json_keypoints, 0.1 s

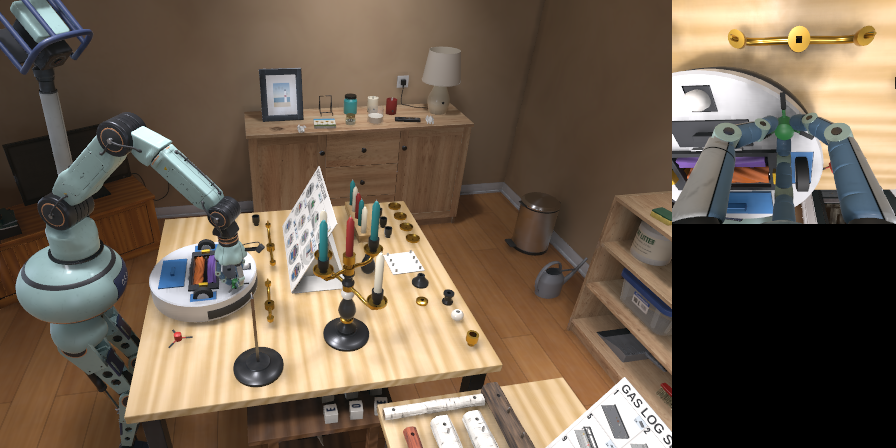R 494 -232 106, 3 2 -100, -54 -84 -3, 17, tips 0 -16 147, 15 7 147, -14 8 146. Base. Camera 560 -1471 1080, 17 83 -53, 98 -19 2
{"arm": {"points": [490.3, -234.4, 225.8, 503.9, -216.7, 106.5, 483.9, -247.7, 105.3], "thumb": [0.0, -16.4, 146.6], "index": [15.2, 7.2, 146.8], "middle": [-14.0, 8.0, 146.5]}, "base": [0.0, 0.0, 0.000]}

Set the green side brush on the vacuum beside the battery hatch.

{"arm": {"points": [490.3, -234.4, 221.8, 499.8, -222.9, 102.2, 488.0, -241.5, 101.5], "thumb": [0.0, -10.9, 144.5], "index": [2.2, 1.8, 140.8], "middle": [-1.4, 2.2, 140.4]}, "base": [-0.1, 0.0, 0.000]}
